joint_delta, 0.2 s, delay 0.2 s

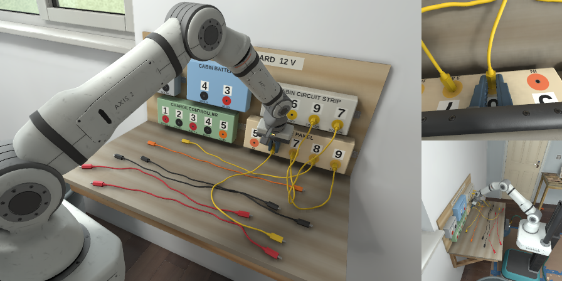R joints 17 53 77 22 29 -42, 775 -174 67, 42 6 -90, -13 99 0, 13. Torso joints 543. Camera -70 -435 547, 75 47 -48, 55 -83 6

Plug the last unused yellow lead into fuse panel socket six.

R499501499499500501511
